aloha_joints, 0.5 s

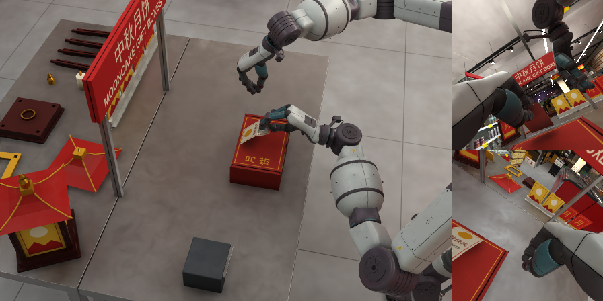R joints 80 48 -63 103 51 -80 50, 747 -215 957, -17 1 -99, 99 -1 -17, 0, tips 21 50 153, 30 65 154, 6 64 153. L joints 51 26 -70 114 -59 -74 87, 680 -43 963, 88 -2 -48, -48 -7 -87, 0, tips 21 -48 153, 30 -65 154, 6 -67 154. Torso joints 498. Base. Camera 538 1250 2246, 14 -66 -74, -98 -21 0
[0.883, 0.457, -1.215, 1.997, -1.021, -1.292, 1.526, 0.00, 0.021, -0.048, 0.153, 0.030, -0.065, 0.154, 0.006, -0.067, 0.154, 1.400, 0.836, -1.093, 1.801, 0.889, -1.398, 0.873, 0.00, 0.021, 0.050, 0.153, 0.030, 0.065, 0.154, 0.006, 0.064, 0.153, 0.498, 0.000, 0.000, 0.000]

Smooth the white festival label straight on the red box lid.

[0.829, 0.454, -1.236, 1.957, -1.092, -1.299, 1.627, 0.00, 0.022, -0.054, 0.151, 0.029, -0.061, 0.152, 0.006, -0.065, 0.153, 1.407, 0.665, -1.158, 1.804, 0.790, -1.479, 1.010, 0.00, 0.021, 0.052, 0.152, 0.030, 0.062, 0.154, 0.006, 0.063, 0.154, 0.499, 0.000, 0.000, 0.000]
